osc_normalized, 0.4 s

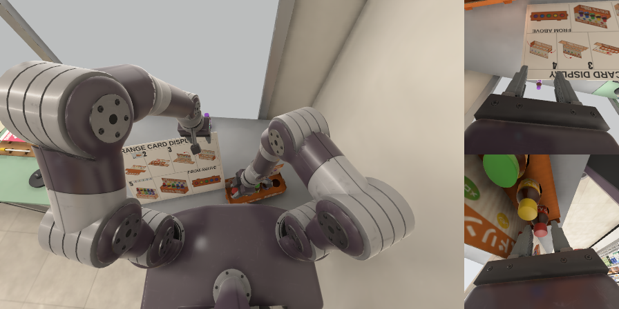R 259 -25 111, -3 38 -92, -100 -9 -1, 38. L 394 100 315, 21 -2 -98, 5 100 -1, 54. Base. Camera 8 -2 866, 50 -2 -87, -4 -100 0

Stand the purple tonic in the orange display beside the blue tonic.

[0.002, -0.041, 0.081, 0.000, 0.000, 0.000, 0.20, 0.133, 0.004, 0.003, 0.000, 0.000, 0.000, -0.15, 0.000, 0.000, 0.000]
